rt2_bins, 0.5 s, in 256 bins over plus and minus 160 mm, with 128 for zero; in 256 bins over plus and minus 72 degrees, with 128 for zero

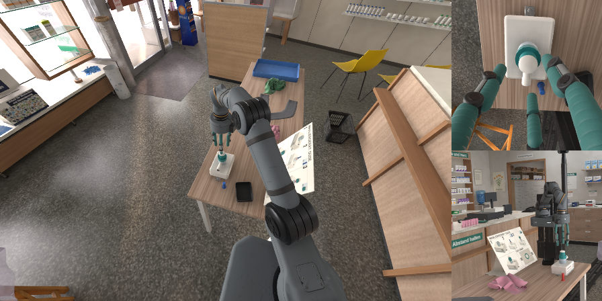R 557 378 198, 0 0 -100, 71 -70 -1, 58. Base. Camera 13 191 863, 61 18 -77, 29 -96 0

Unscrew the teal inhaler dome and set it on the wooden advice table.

0 129 126 81 128 128 128 139 128 128 128
